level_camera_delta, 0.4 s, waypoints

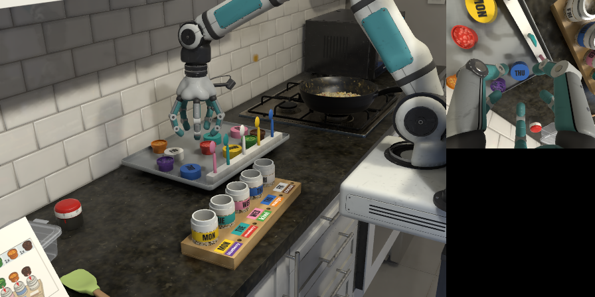R -89 456 1237, -4 100 -4, -54 -6 -84, 74, tips 0 -45 146, 43 -14 147, 27 36 146, -26 36 147, -43 -14 147. Base. Camera 616, -2 38 92, 100 4 0

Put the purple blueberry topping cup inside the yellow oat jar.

R398567539500502499501t500500500i500500500m500501500r500500500l500500500
